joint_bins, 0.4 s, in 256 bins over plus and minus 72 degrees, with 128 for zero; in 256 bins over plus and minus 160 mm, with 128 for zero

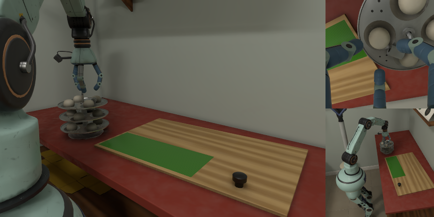R joints -47 39 76 -5 62 8, 404 437 205, 0 -1 -100, 75 66 0, 52, tips 0 -34 147, 29 17 146, -29 17 147. Torso joints 312. Base. Camera -78 -383 362, 72 64 -26, 66 -75 -1

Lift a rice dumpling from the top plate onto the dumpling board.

128 130 128 129 126 127 93 128 129 128 128 128 128 129 128 128 128 128 128 128
